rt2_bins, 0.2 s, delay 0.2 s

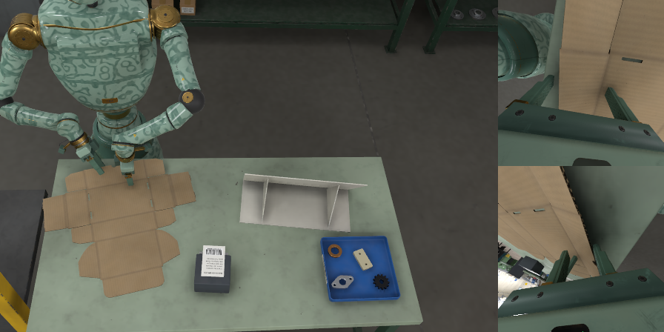R 370 -59 48, 43 43 -80, -88 0 -47, 45. L 379 46 21, -11 0 -99, 99 0 -11, 97. Base. Camera 1564 184 1699, -56 16 -81, 18 98 7

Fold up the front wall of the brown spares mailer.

0 138 129 128 111 164 122 209 128 128 127 128 121 128 32 128 128 128
